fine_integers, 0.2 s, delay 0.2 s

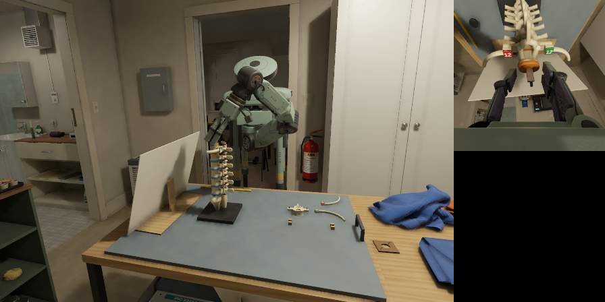R 800 -45 1173, 11 -54 -84, 99 1 12, 48. Base. Camera 1683 259 1355, -93 -27 -24, -27 96 -4
79997,-4468,117319,18736,18332,-4191,4825,0,0,0

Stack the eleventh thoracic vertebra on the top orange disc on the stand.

79623,-3254,117647,18655,18405,-4155,5018,3,-2,-1
